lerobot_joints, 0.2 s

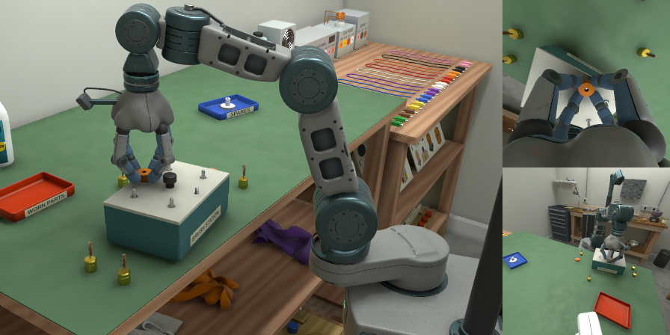R joints -31 20 12 71 -4 97 127, 565 166 1163, 0 -1 -100, -37 -93 0, 24, tips 0 -21 157, 22 0 157, 0 22 156, -21 0 157. Torso joints 595. Base. Camera 151 1064 1653, 21 -87 -44, -97 -25 5
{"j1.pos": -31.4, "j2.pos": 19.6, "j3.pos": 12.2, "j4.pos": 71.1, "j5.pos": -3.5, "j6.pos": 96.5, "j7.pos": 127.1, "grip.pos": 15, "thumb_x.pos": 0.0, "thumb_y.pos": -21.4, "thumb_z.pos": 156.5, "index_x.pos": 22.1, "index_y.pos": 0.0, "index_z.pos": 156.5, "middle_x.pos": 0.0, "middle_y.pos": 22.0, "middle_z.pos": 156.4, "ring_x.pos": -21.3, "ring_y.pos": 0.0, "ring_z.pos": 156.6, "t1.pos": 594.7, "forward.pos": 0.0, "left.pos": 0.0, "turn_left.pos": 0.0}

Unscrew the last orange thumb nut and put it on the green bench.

{"j1.pos": -27.0, "j2.pos": 13.1, "j3.pos": 11.6, "j4.pos": 72.2, "j5.pos": -0.4, "j6.pos": 96.4, "j7.pos": 98.1, "grip.pos": 6, "thumb_x.pos": 0.0, "thumb_y.pos": -8.7, "thumb_z.pos": 150.8, "index_x.pos": 1.2, "index_y.pos": 0.0, "index_z.pos": 145.6, "middle_x.pos": 0.0, "middle_y.pos": 2.2, "middle_z.pos": 146.5, "ring_x.pos": -1.7, "ring_y.pos": 0.0, "ring_z.pos": 146.0, "t1.pos": 594.5, "forward.pos": 0.0, "left.pos": 0.0, "turn_left.pos": 0.0}
